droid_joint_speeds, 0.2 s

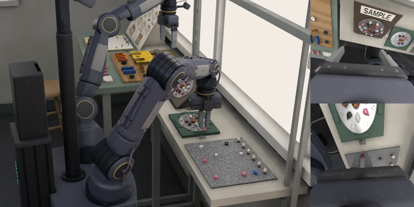R joints -17 28 14 89 -25 75 -40, 459 -73 62, 0 0 -100, 98 -21 0, 11. L joints -2 24 -3 42 -21 112 -9, 491 351 259, 0 0 -100, 0 -100 0, 110. Torso joints 378. Base. Camera -297 -1476 857, 34 85 -41, 93 -37 1

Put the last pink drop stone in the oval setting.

[-0.13, 0.22, 0.18, -0.18, -0.05, 0.06, -0.41, 1.00, 0.00, 0.00, 0.00, 0.00, 0.00, 0.00, 0.00, 0.00, 0.000, 0.000, 0.000, 0.00]
